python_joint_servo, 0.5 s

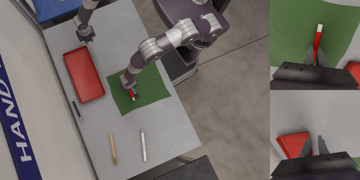R joints 2 57 15 73 0 34 -84, 539 -204 91, 1 0 -100, -99 15 -1, 24. L joints -4 59 24 77 0 20 -94, 482 157 19, -1 0 -100, 99 -14 -1, 15. Torso joints 795. Base. Camera 613 469 1462, -11 -19 -98, -85 53 -1
right.servo_j([0.034, 0.994, 0.267, 1.283, 0.007, 0.590, -1.464])
right.gripper.move(0.024)
left.servo_j([-0.075, 1.021, 0.424, 1.350, 0.003, 0.349, -1.644])
left.gripper.move(0.015)
torso.move(0.795)
base.move(0.000, 0.000, 0.000)

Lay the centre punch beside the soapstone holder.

right.servo_j([0.034, 0.994, 0.267, 1.282, 0.007, 0.591, -1.464])
left.gripper.move(0.030)
